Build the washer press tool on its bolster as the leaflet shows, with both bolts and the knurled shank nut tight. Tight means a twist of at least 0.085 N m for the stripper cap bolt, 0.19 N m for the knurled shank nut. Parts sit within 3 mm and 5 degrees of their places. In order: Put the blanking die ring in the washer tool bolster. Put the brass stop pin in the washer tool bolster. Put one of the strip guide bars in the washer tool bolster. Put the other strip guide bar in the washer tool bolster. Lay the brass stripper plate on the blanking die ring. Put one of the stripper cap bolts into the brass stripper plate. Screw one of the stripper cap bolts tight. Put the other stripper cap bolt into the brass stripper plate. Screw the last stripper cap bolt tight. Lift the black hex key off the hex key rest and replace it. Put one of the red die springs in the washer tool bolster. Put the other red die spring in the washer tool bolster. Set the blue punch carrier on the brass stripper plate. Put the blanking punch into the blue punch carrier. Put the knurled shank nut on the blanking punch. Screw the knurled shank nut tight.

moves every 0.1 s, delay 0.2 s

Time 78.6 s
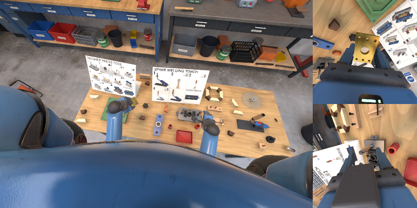C564 R585698322523577560489563423065e543646212 L459687342515582555466452581058e445646230

L525521499509520512500
L516513499506513508500
L508507499503506504500
L503502500502502502500
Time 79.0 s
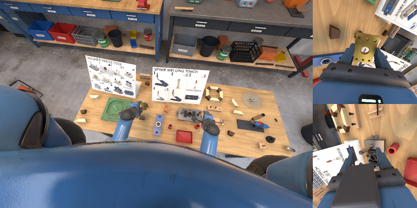C564 R585698322523577560489563423065e543646212 L470697342518577561502438578058e439645229

hold
L500499499500500500500
hold
hold
B500496500
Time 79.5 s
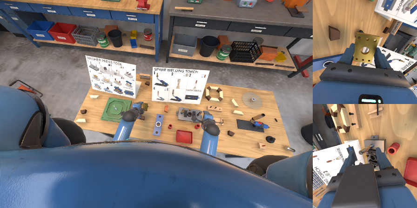C564 R585698322523577560489563423065e543646212 L471697342518577562504437577058e439645229

B500487500
B500476501
B500467501
B500460501
